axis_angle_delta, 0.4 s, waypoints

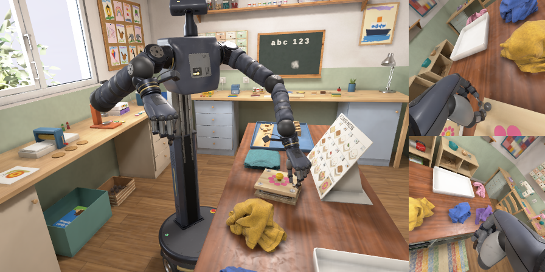R 577 -446 374, 0 -1 -100, 100 0 0, 0, tips 21 44 80, 17 48 125, 6 43 74, -10 40 66, -22 39 60. L 667 42 93, 0 0 -100, -93 36 0, 17, tips 15 -25 125, 15 -68 125, 6 -45 64, -10 -42 57, -22 -42 52. Base. Camera 1192 -759 629, -77 55 -34, 59 80 -5

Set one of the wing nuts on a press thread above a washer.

right position: 0.0 0.0 0.0; thumb: 0.0 0.0 0.0; index: 0.0 0.0 0.0; middle: 0.0 0.0 0.0; ring: 0.0 -0.1 0.1; little: 0.0 0.0 0.0
left position: -0.2 -0.1 -0.5; gripper: 0.2; thumb: 0.0 -0.7 -0.1; index: 0.0 0.7 -0.1; middle: 0.0 0.0 0.0; ring: 0.0 0.1 0.1; little: 0.1 0.1 0.1
base: 0.0 0.0 0.0
